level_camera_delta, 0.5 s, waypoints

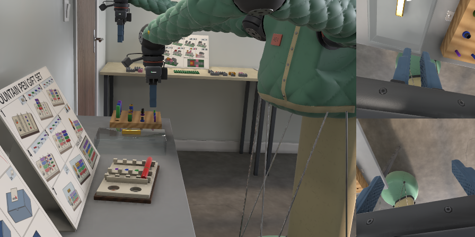R -249 117 1820, 0 100 0, -8 0 100, 110. L -66 279 1270, 4 100 -1, -9 1 100, 17. Camera 422, 1 25 97, 100 -5 0

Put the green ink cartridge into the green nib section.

R501499500 L497491644498399503500
